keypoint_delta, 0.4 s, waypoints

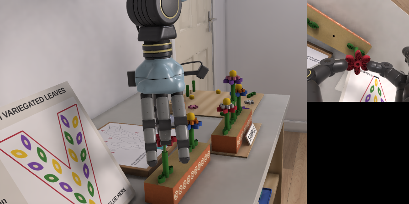R 2 301 717, 1 100 -6, 5 -6 -100, 37, tips 0 -32 158, 30 100 173, 0 28 160, -30 100 173. Camera 442, -2 29 96, 100 7 0

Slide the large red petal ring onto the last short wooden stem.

R499510500501499485499500515t500504498i500500500m500494498r500500500
